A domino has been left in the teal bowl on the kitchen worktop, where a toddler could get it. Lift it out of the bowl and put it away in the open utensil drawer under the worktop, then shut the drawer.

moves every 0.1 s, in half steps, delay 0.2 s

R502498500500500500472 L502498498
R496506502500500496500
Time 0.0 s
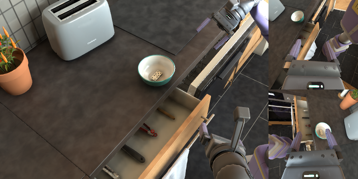C552 R544667428425548455435461565068e614687439 L537657339508552585592528474068e571667276

R484520506502500490500 L504500500
R466534512504500484500
R452546517504500478500
R440554521504502472500
R434556523506502470500
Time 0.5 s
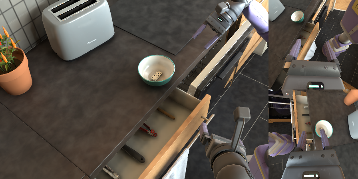C552 R538673430430556455432466564040e612685441 L537657339507552585592528475068e571667276

R434554523506502470500
R434554521506502470500
R436554521506500470500
R440552521506502470500
R450548519506502472500e424452509
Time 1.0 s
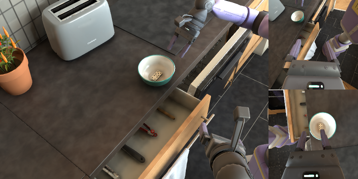C552 R519689436450575458424485563040e598674452 L537657339507552585592528475068e571667276

R462540520506502478500
R474530514506502484500
R486520508504502488500
R494510502
R500502498502500498500
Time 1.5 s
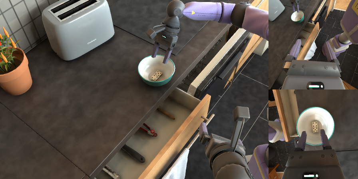C552 R507701441468587462423499563040e580665454 L537657339507552585592528475068e572667276

hold
R502498498
hold
hold
hold
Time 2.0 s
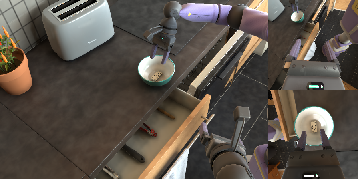C552 R506702441469588463423500564040e577665453 L537657339508552585592528474068e572667276

hold
R508496496
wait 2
R504500496
R502514494504500498500
R498532492508500494500
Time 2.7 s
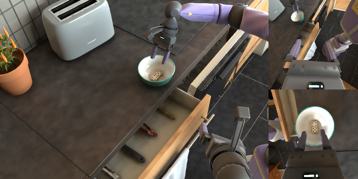C552 R506702441469588463423500564040e577665453 L537657339508552585592528474068e572667276

R494548490510500492500
R492556488512500492500
R494554490510500494500
R498546492
R502534494
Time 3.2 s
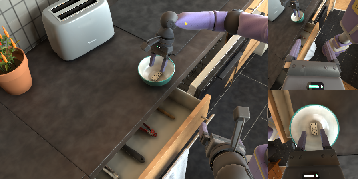C552 R505712439474592469423500563040e573669449 L537657339508552585592528474068e571667276

R502524496502500500500
R502512498
hold
hold
R504496498500502500460
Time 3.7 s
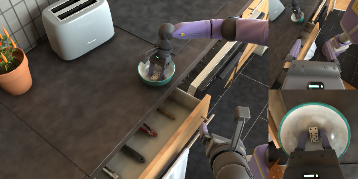C552 R504721438476593471423500563040e571673446 L537657339507552585592528475068e572667276

hold
R504498498500500500500
hold
hold
hold
